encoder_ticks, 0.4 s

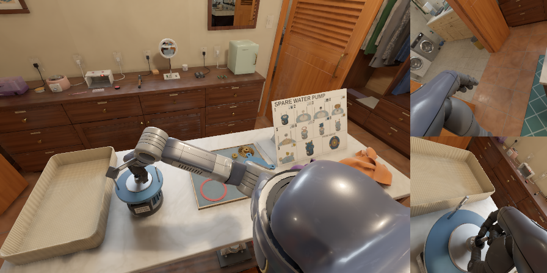R joints 44 53 -69 99 34 -81 33, 532 -153 145, 0 0 -100, 99 10 0, 10, tips 18 29 107, 18 63 108, 7 44 66, -10 42 59, -21 41 53. L joints 95 86 -59 113 76 -90 33, 379 442 317, 0 0 -100, -94 -35 -1, 96, tips 15 12 123, 21 -106 124, 4 -106 125, -13 -107 122, -28 -104 102. Torso joints 644. Base. Head -43 40. Camera 79 -40 661, 57 -53 -63, -68 -73 0
2546,2648,1262,3180,2430,1124,2426,10,18,29,107,18,63,108,7,44,66,-10,42,59,-21,41,53,3125,3031,1374,3330,2912,1024,2426,96,15,12,123,21,-106,124,4,-106,125,-13,-107,122,-28,-104,102,644,0,0,2048,1562,2504

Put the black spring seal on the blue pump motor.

2551,2636,1253,3177,2420,1135,2423,8,18,29,107,18,61,107,7,44,66,-10,42,59,-21,41,53,3125,3031,1374,3330,2912,1024,2426,96,15,12,123,21,-106,124,4,-106,125,-13,-107,122,-28,-104,102,644,0,0,2048,1562,2504
